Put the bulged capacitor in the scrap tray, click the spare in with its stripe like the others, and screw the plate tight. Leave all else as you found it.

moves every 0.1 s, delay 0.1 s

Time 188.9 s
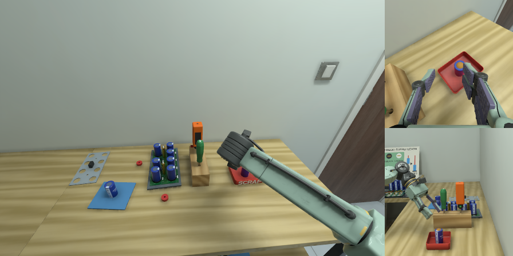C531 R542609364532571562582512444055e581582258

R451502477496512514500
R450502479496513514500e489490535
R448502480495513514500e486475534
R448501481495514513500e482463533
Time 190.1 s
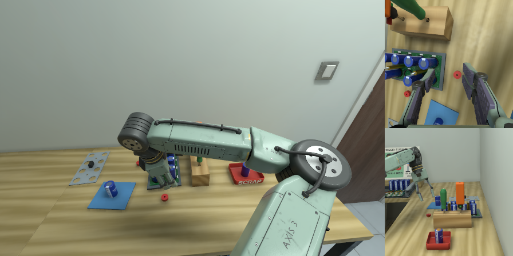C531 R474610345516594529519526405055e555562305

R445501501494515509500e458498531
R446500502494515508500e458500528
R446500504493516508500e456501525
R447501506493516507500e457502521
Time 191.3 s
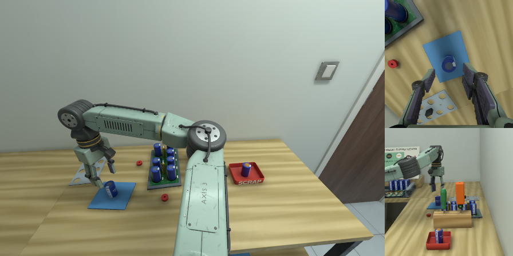C531 R419615350500600500460500408055e506566331

hold
hold
R502512499e504503500
R503524498e506509501
R502523498e504511502
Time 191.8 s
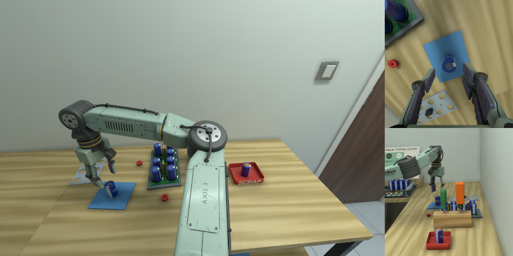C531 R420618350500600500461500408055e508567332

R501514499e503506501
R500510500
R500510500
R500508500
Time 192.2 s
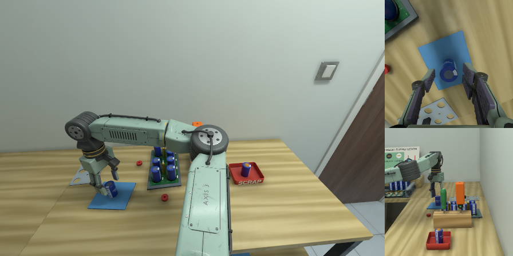C531 R420625350500600500461500408055e508570332

R500505500500500500469
hold
hold
hold
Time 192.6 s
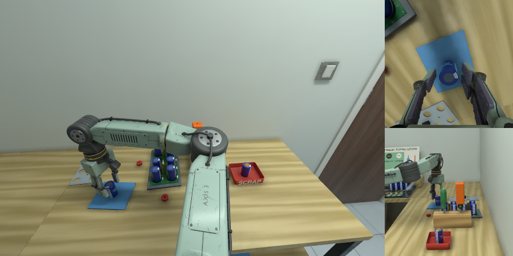C531 R420627350500600500461500408048e509571332

hold
hold
hold
hold
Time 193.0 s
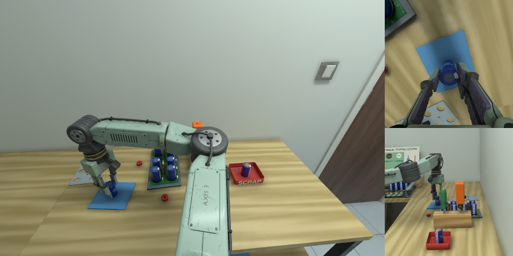C531 R420627350500600500461500408034e509571332

hold
R500499500
R500496500
R500487500
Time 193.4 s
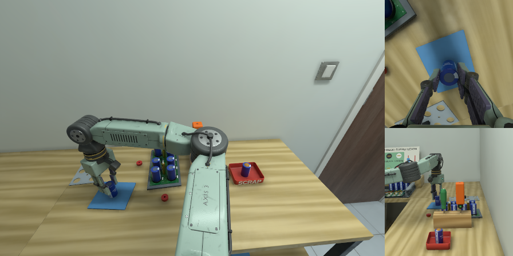C531 R420626349500600500461500408033e509571332

R500477500
R501463502500499500500e498482496
R504454505500495500500e498479495
R512457515500483500500e503484495
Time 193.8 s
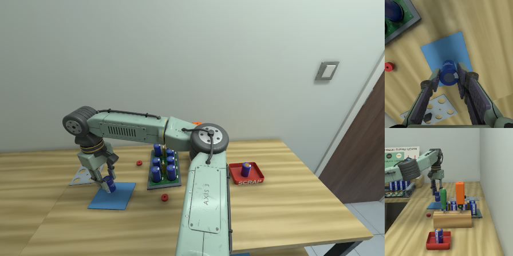C531 R420614350500600500462500407033e508564331

R521469525500470500500e507493497
R528483534500461500500e512503499
R532494539500456500500e514506499
R533500540500455499500e513498496
